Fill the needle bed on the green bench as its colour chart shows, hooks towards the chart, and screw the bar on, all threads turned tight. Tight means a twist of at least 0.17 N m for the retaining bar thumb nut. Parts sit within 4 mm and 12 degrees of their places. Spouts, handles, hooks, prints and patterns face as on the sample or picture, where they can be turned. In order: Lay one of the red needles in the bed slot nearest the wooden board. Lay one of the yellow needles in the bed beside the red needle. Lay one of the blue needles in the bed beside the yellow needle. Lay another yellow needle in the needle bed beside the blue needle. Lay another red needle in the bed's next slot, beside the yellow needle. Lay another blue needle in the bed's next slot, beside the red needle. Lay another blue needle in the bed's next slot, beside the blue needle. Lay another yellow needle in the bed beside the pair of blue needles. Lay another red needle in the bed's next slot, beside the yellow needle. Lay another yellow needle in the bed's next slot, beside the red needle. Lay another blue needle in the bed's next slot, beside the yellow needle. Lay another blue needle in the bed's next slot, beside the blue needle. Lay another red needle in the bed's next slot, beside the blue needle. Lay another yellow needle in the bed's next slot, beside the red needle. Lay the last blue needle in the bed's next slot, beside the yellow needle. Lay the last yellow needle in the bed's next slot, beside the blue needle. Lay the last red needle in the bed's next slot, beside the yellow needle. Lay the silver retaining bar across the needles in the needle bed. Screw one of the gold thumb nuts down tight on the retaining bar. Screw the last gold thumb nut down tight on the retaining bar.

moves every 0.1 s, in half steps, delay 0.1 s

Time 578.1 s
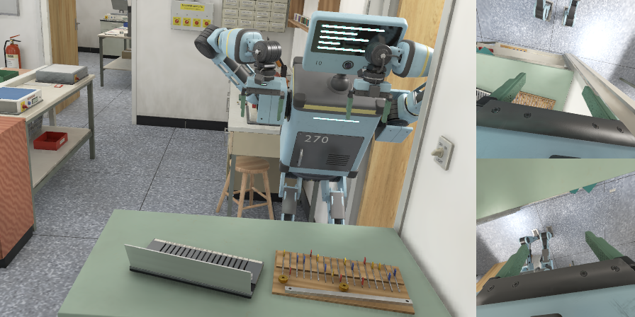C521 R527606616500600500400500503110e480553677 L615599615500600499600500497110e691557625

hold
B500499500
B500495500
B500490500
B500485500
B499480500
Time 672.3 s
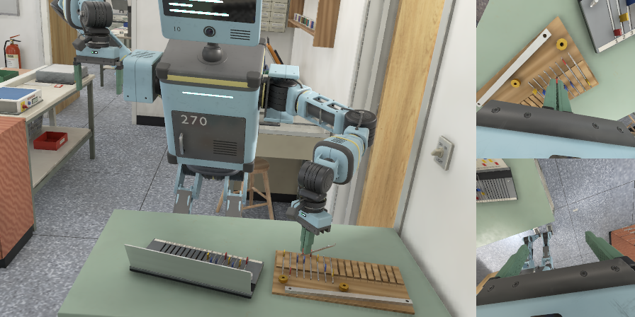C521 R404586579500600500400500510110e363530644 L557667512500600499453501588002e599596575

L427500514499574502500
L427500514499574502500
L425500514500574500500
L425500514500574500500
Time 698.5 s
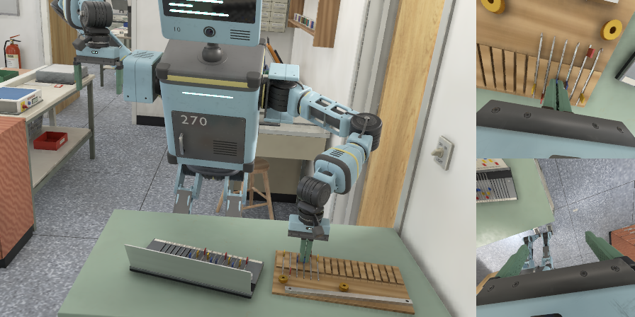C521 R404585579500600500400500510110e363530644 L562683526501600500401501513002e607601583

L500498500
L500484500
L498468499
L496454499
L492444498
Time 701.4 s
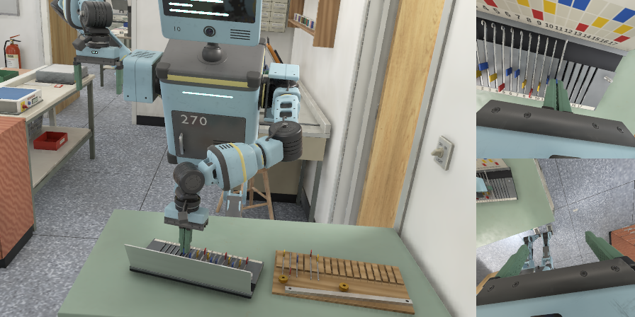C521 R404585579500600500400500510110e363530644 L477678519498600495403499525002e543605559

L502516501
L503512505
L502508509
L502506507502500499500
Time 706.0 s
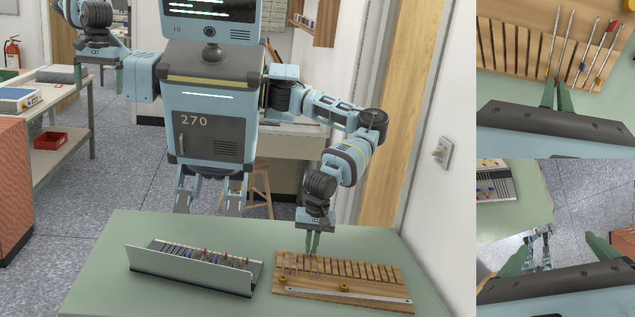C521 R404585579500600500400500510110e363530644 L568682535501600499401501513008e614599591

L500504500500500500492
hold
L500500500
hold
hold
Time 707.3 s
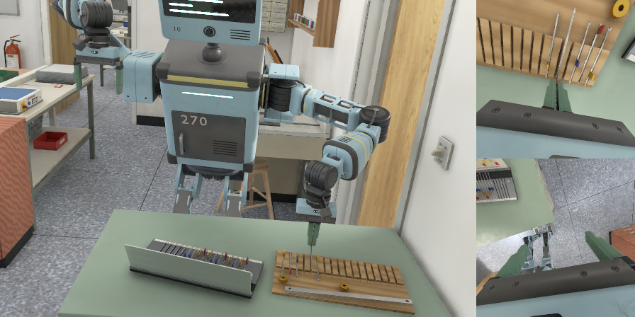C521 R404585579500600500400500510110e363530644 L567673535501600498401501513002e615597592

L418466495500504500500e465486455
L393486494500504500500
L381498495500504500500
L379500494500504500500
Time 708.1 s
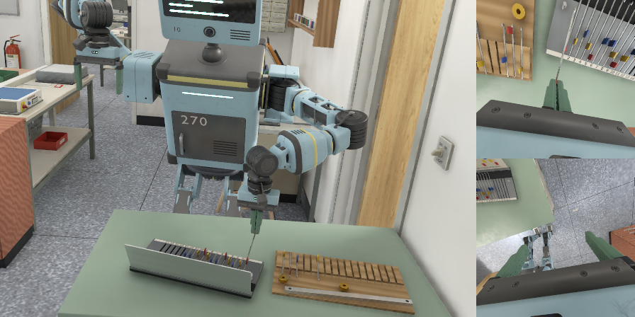C521 R404585579500600500400500510110e363530644 L522666533500600499402500519002e592596570

L379500494500504500500
L379500494499506502500
L379500494499506502500
L383502494
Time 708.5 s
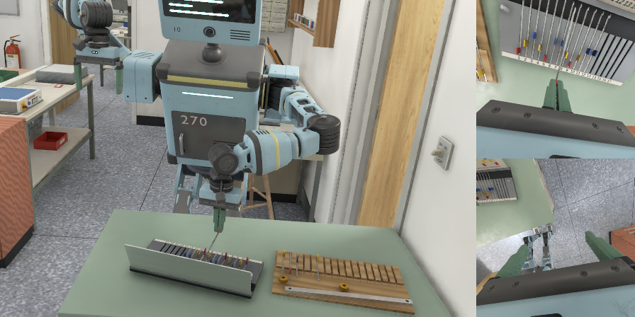C521 R404585579500600500400500510110e363530644 L496666532500600500403500523002e570599561

L401518497498504499500e403510489
L424534497e423518499
L459542499499502502500e456520502
L486536498
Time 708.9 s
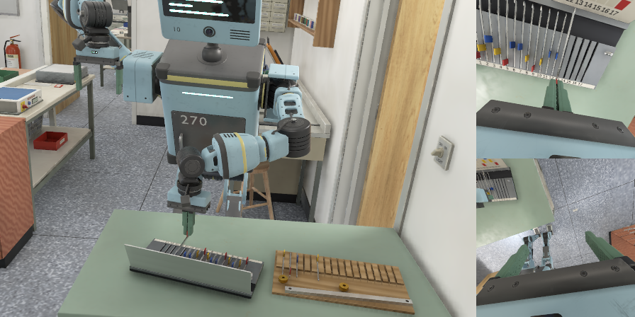C521 R404585579500600500400500510110e363530644 L476672531500600499403500525002e547602558

L500522500
hold
L500500500
hold
L501502498
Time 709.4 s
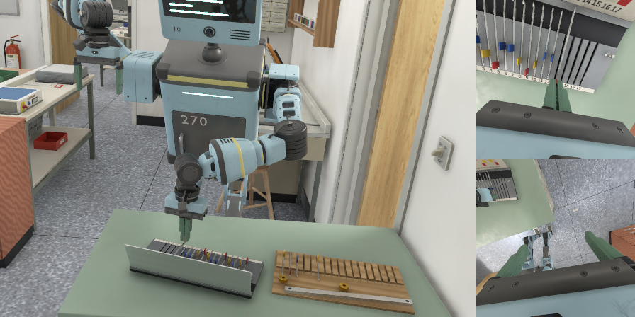C521 R404585579500600500400500510110e363530644 L476675531499600499403499525002e547604558

L501508498498500499500
L501516496494500500500
L499520498493500502500
L499518498493500502500
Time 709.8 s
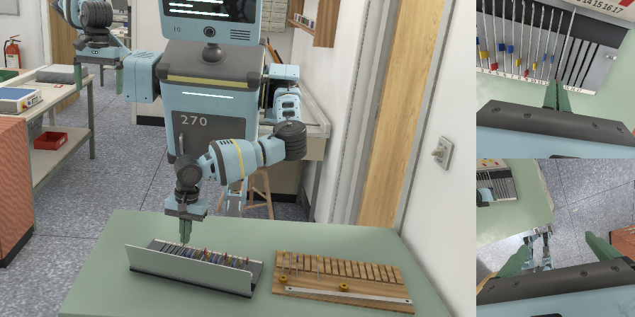C521 R404585579500600500400500510110e363530644 L476677530499600497403500525002e547605558

L501516498
L502516501
L503512505
L502506509
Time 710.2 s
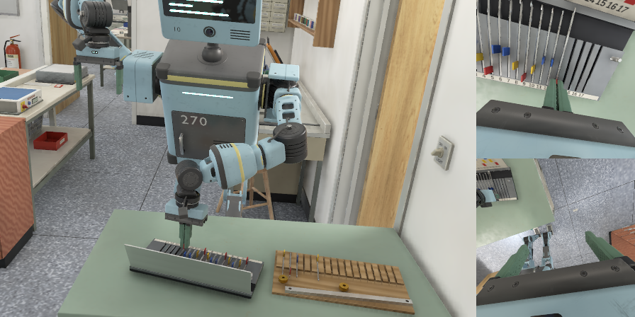C521 R404585579500600500400500510110e363530644 L476681530498600494403500525002e547607559

L500504506502500499500
L501504504507500498500
L501504504509500498500
L499504502507500498500
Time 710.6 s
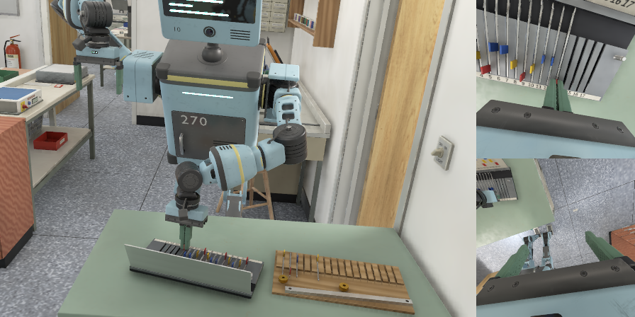C521 R404585578500600500400500510110e363530644 L476682531499600496403500525002e547607559

L499502502504500499500
hold
hold
L501502504501500498510
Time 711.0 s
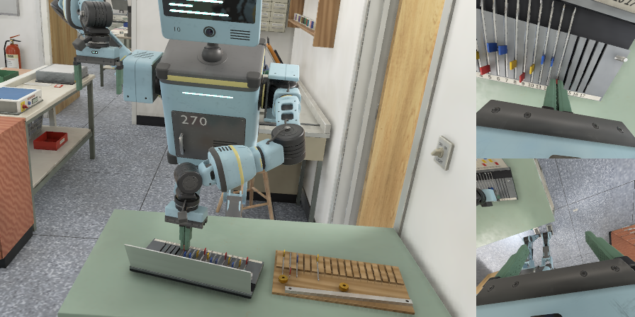C521 R404585579500600500400500510110e363530644 L476682531499600499403500525002e546608559

L501502504501500498506
L499498502
L501484498
L501470498
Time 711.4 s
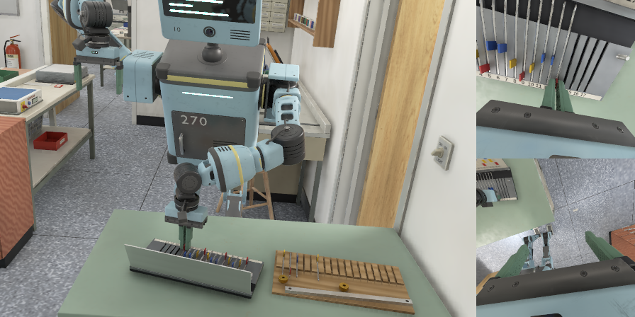C521 R404585579500600500400500510110e363530644 L476682531500600499403500525005e546608559

L501456498
L507446498
L529442500
L556448500502498501500
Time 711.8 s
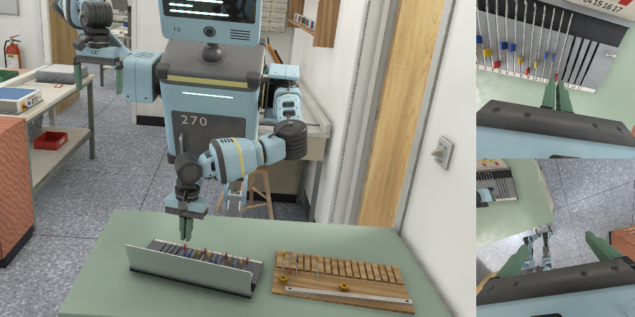C521 R404585579500600500400500510110e363530644 L477673531500600499403500525005e548603558

L590468499502496501500
L613488499500496500500
L622498502500496500500
L625500500500494500500
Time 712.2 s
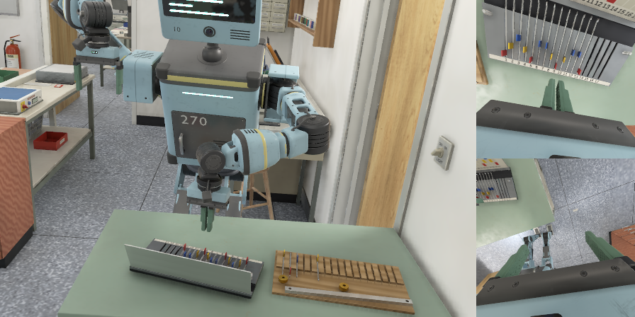C521 R404585579500600500400500510110e363530644 L497666531500600499403500523005e571598561

L625500500e602486537
L625502500501496498500
L623500500501496498500
L625500500502494499504
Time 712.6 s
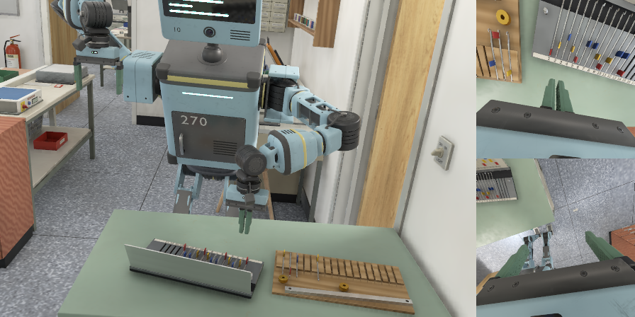C521 R404586579500600500400500510110e363531644 L521666531500600498402500520005e588596568

L625500500
L625500500500496500500
L625500500500496500500e565488562
L621502499500494500500
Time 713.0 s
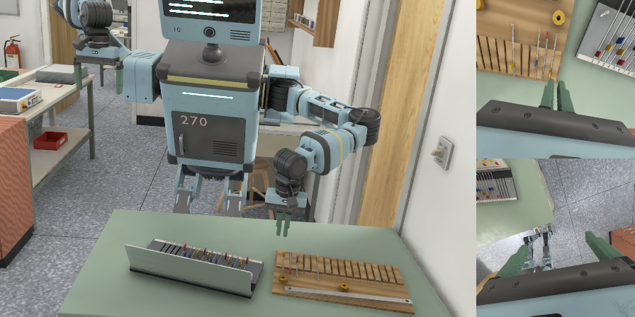C521 R404585579500600500400500510110e363531644 L548666531500600499401500517008e605596581

L602518498
L581536500501496498500
L548542501
L519536499
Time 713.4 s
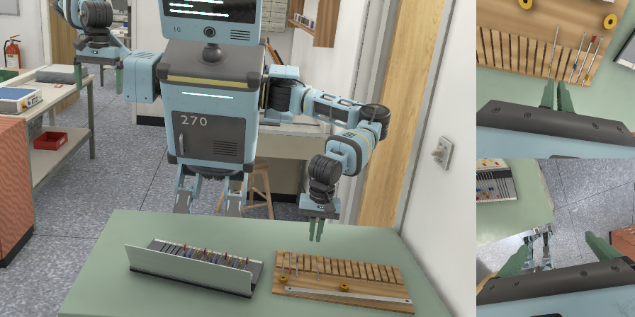C521 R404585579500600500400500510110e363531644 L570670531500600499401500513008e615595592

L502522499
hold
hold
hold
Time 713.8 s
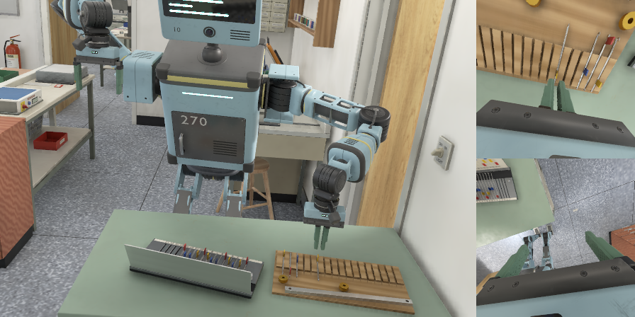C521 R404585579500600500400500510110e363531644 L573675531501600499401501513008e615597592

L499510496
L498520491
L498526491
L500528494
L499526498
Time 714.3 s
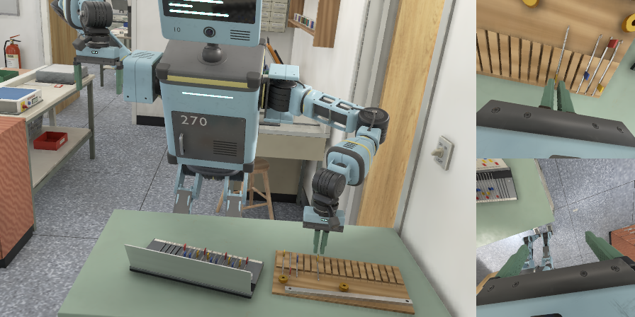C521 R404585579500600500400500510110e363531644 L572679529501600499401501513008e613599590

L500522500
L500512500
L500504500498500499492
L500500500
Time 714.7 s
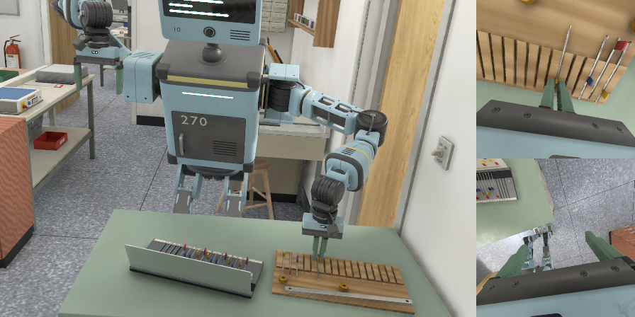C521 R404585579500600500400500510110e363531644 L572683529501600499401501513008e613600590

hold
hold
L500498500
L500484500
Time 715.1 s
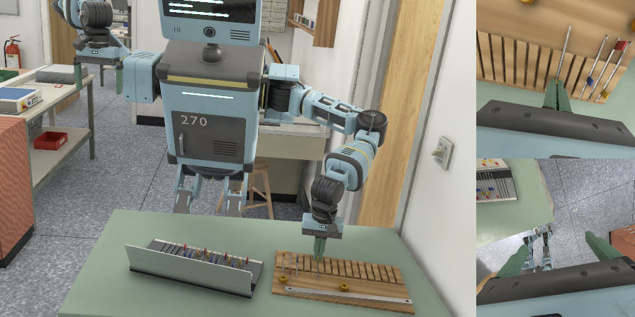C521 R404585579500600500400500510110e363531644 L572683529501600499401501513002e613600590

L500466500
L498452499e505476504
L490444499
L465444498502502501500
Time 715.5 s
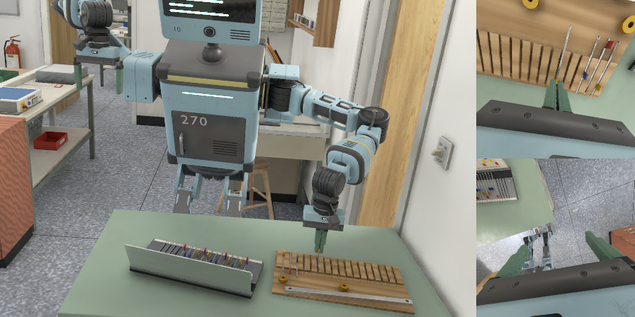C521 R404585579500600500400500510110e363530644 L572675529501600498401501513002e614598591

L434452498
L402468495500504500500
L381488495500504500500
L372500497500504500500e433502435
